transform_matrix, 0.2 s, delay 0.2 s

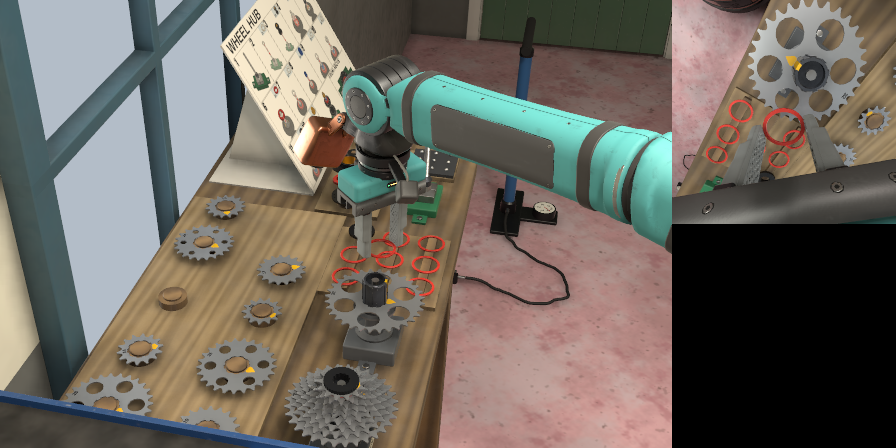R 568 -274 129, 0 0 -100, 62 78 0, 42. Base. Camera 262 747 896, 28 -77 -57, -94 -34 0
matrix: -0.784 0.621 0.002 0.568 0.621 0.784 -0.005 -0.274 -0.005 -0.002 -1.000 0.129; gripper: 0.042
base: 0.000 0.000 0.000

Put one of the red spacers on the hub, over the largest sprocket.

matrix: -0.783 0.621 0.001 0.557 0.621 0.783 0.000 -0.220 -0.001 0.001 -1.000 0.138; gripper: 0.029
